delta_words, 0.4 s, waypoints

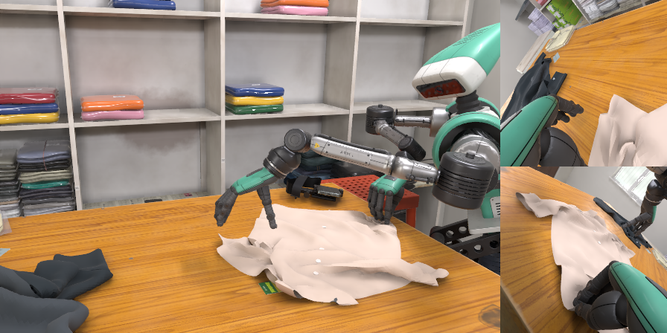R 381 465 1135, -13 98 -12, -71 -17 -68, 0, tips 15 44 124, 21 51 126, 4 44 124, -13 47 122, -28 49 109. L -2 393 937, -4 100 -9, 99 3 -16, 96, tips 15 13 123, 21 -104 125, 4 -107 124, -12 -103 122, -28 -101 104. Camera 484, 0 27 96, 100 -1 0

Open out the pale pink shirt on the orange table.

R right 0 tipaway 0t507540474i497474486m501491494r500500500l500500500 L left 34 up 7 away 23 tipnear 2 ccw 18 tipleft 1 close 23t500486502i500519500m500520501r499518500l500511505
